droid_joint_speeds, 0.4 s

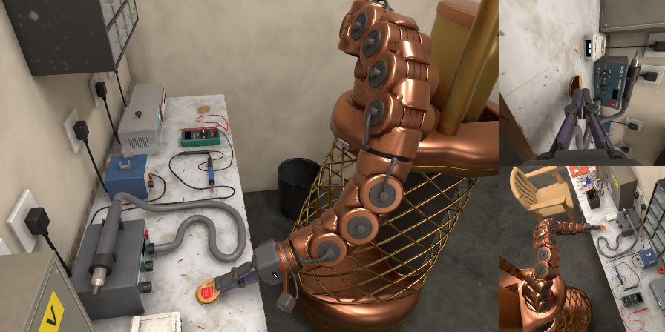R joints -33 23 -29 20 -72 17 63, 553 456 32, 91 0 -42, 42 0 91, 0. Torso joints 589. Camera 555 885 645, -11 -80 -60, -99 14 -1

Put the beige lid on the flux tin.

[0.00, 0.00, 0.00, 0.00, 0.00, 0.00, -0.01, 0.77, 0.000]
